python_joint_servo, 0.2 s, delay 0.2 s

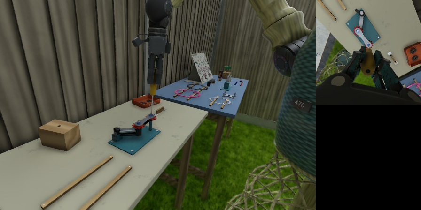R joints 152 27 25 121 -47 -51 42, 614 -187 234, 1 0 -100, 8 -100 0, 24. Torso joints 594. Camera 609 415 369, -2 -93 -38, -100 0 6
arm.servo_j([2.657, 0.480, 0.437, 2.117, -0.823, -0.893, 0.727])
arm.gripper.move(0.024)
torso.move(0.594)

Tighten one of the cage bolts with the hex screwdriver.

arm.servo_j([2.689, 0.387, 0.360, 2.109, -0.692, -0.834, 1.064])
arm.gripper.move(0.000)
